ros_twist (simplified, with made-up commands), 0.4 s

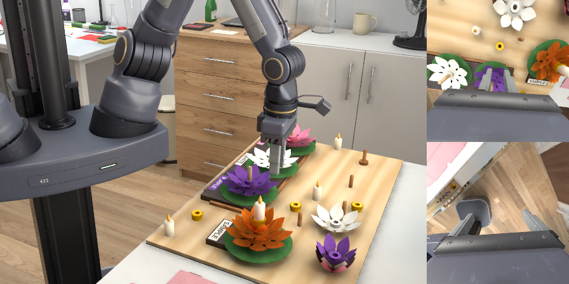R 395 -393 283, 0 0 -100, 0 -100 0, 110. L 378 373 111, 0 0 -100, 61 -79 0, 26. Base. Camera 1106 -192 585, -79 44 -42, 49 87 0

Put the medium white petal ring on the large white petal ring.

right_twist: {linear: {x: 0.000, y: 0.000, z: 0.000}, angular: {x: 0.00, y: 0.00, z: 0.00}}
right_gripper: {position: 0.110}
left_twist: {linear: {x: 0.196, y: 0.095, z: -0.068}, angular: {x: 0.00, y: 0.00, z: 0.00}}
left_gripper: {position: 0.026}
cmd_vel: {linear: {x: 0.000, y: 0.000}, angular: {z: 0.000}}
